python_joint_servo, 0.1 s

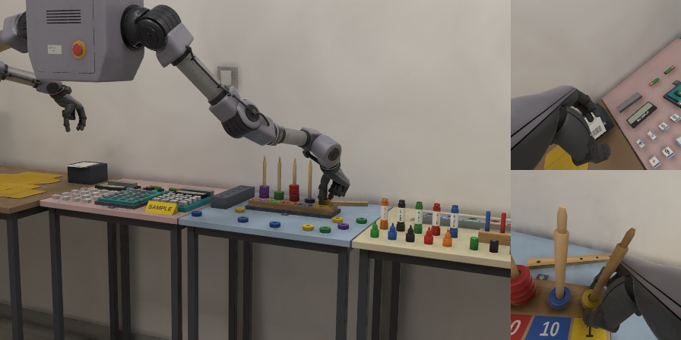R joints 27 29 48 48 -47 -8, 569 -516 47, 4 29 -96, 96 -28 -5, 23, tips 15 20 124, 23 71 126, 5 45 63, -12 43 56, -28 40 51. L joints -25 76 120 40 -45 43, 439 462 243, 0 0 -100, -100 0 0, 48, tips 15 -15 124, 23 -78 125, 5 -78 125, -11 -40 66, -27 -38 59. Torso joints 531. Base. Camera -1507 -1339 526, 87 46 -17, 47 -88 1
right.servo_j([0.473, 0.511, 0.833, 0.834, -0.812, -0.133])
right.gripper.move(0.023)
right.move_thumb(0.015, 0.020, 0.124)
right.move_index(0.023, 0.071, 0.126)
right.move_middle(0.005, 0.045, 0.063)
right.move_ring(-0.012, 0.043, 0.056)
right.move_little(-0.028, 0.040, 0.051)
left.servo_j([-0.442, 1.327, 2.095, 0.699, -0.779, 0.757])
left.gripper.move(0.048)
left.move_thumb(0.015, -0.015, 0.124)
left.move_index(0.023, -0.078, 0.125)
left.move_middle(0.005, -0.078, 0.125)
left.move_ring(-0.011, -0.040, 0.066)
left.move_little(-0.027, -0.038, 0.059)
torso.move(0.531)
base.move(0.000, 0.000, 0.000)

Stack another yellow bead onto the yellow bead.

right.servo_j([0.466, 0.532, 0.849, 0.852, -0.828, -0.132])
right.gripper.move(0.026)
right.move_thumb(0.015, 0.017, 0.124)
right.move_index(0.023, 0.075, 0.126)
right.move_middle(0.005, 0.044, 0.071)
right.move_ring(-0.012, 0.041, 0.062)
right.move_little(-0.028, 0.039, 0.055)
left.servo_j([-0.441, 1.324, 2.096, 0.699, -0.781, 0.755])
